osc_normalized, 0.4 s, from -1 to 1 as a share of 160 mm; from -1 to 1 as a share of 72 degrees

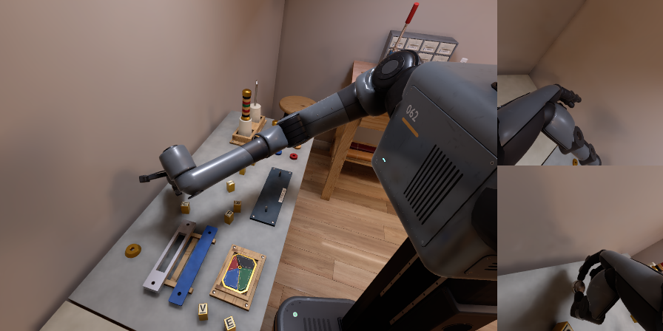R 635 -247 918, -1 -1 -100, 36 -93 1, 10, tips 17 27 108, 25 63 109, 6 44 69, -13 41 61. L 518 308 1288, 45 -88 -16, -86 -47 19, 96, tips 17 13 122, 29 -106 123, 6 -107 125, -18 -107 121. Base. Camera 405 326 1519, 0 -76 -65, -100 -4 5

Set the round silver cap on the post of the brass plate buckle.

[-0.308, 0.330, 0.022, 0.014, 0.013, 0.207, 0.86, 0.000, 0.000, 0.000, 0.000, 0.000, 0.000, 0.000, 0.000, 0.000, 0.000, 0.000, 0.000, 0.000, 0.000, 0.000, 0.000, 0.000, 0.000, -1.00, 0.000, 0.000, 0.000, 0.000, 0.000, 0.000, 0.000, 0.000, 0.000, 0.000, 0.000, 0.000, 0.000, 0.000, 0.000]
